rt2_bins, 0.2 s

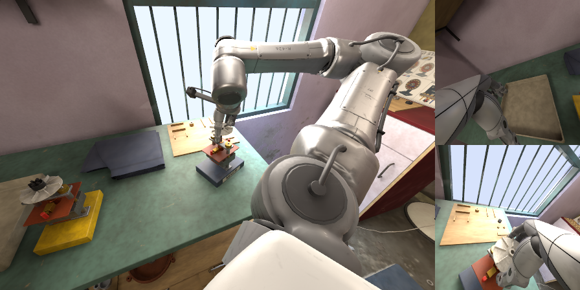R 375 -454 178, 13 7 -99, 33 -94 -2, 56, tips 12 11 134, 26 86 135, 7 80 134, -11 46 61. L 658 189 276, 0 0 -100, -100 0 0, 104, tips 9 10 133, 25 -112 135, 6 -113 135, -11 -113 131. Base. Head -54 38. Camera 105 -71 498, 46 -63 -62, -81 -59 0

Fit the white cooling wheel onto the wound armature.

0 127 128 128 128 128 128 155 128 128 128 128 128 128 128 128 128 128 128 128 128 128 128 128 128 128 0 128 128 128 128 128 128 128 128 128 128 128 128 128 128 128 128 128
